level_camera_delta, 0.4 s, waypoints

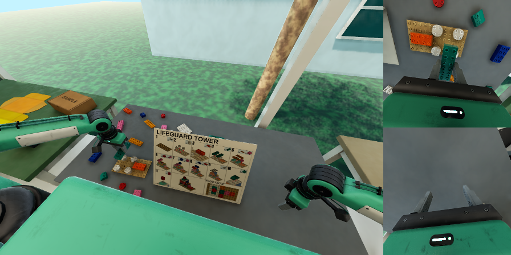R 394 592 135, 1 100 0, -74 1 -67, 80. L -360 564 355, 0 100 1, -98 0 22, 30. Base. Head 15 48. Camera 671, 0 74 67, 100 0 0

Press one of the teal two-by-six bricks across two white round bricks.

R500500500 L468538466500497500490 B500500500 E499500
